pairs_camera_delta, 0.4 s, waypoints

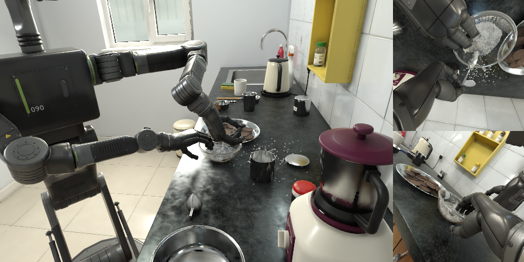R 17 72 909, 58 61 55, 71 -71 4, 42, tips 15 18 124, 21 75 125, 4 75 125, -12 77 121, -28 78 109. L 139 -5 834, 93 5 38, 7 -100 -4, 0, tips 18 -40 123, 19 -53 120, 5 -47 118, -12 -73 122, -28 -75 109. Camera 1410, -6 -90 -42

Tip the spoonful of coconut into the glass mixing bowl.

R: position x=-6 y=-6 z=-6 grip=-1 thumb thumb_x=+0 thumb_y=+0 thumb_z=+0 index index_x=+0 index_y=+0 index_z=+0 middle middle_x=+0 middle_y=+0 middle_z=+0 ring ring_x=+0 ring_y=-1 ring_z=+0 little little_x=+0 little_y=+0 little_z=+0 | L: position x=+0 y=+0 z=+0 thumb thumb_x=-4 thumb_y=-27 thumb_z=-14 index index_x=+1 index_y=+10 index_z=-5 middle middle_x=+0 middle_y=+9 middle_z=-6 ring ring_x=+0 ring_y=+0 ring_z=+0 little little_x=+0 little_y=-1 little_z=+0
